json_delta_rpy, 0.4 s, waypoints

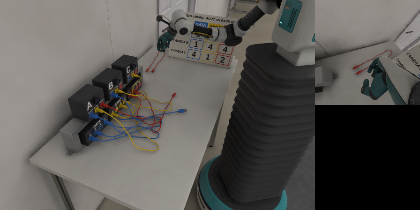R 478 -452 135, 30 31 -90, 18 -95 -26, 11, tips 18 28 106, 18 65 107, 6 43 74, -10 40 66, -21 39 60. Base. Camera 720 769 722, -14 -77 -62, -98 18 1

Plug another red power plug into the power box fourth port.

{"arm": {"position": {"x": -0.9, "y": -33.4, "z": -13.9}, "rotation": {"roll": -0.9, "pitch": -3.0, "yaw": 23.4}, "thumb": {"thumb_x": -0.1, "thumb_y": -0.2, "thumb_z": 0.0}, "index": {"index_x": 0.0, "index_y": 0.0, "index_z": -0.1}, "middle": {"middle_x": 0.0, "middle_y": 0.2, "middle_z": -0.5}, "ring": {"ring_x": 0.0, "ring_y": 0.1, "ring_z": -0.4}, "little": {"little_x": 0.3, "little_y": 0.0, "little_z": 0.1}}, "base": {"forward": 0.0, "left": -0.2, "turn_left": 0.0}}
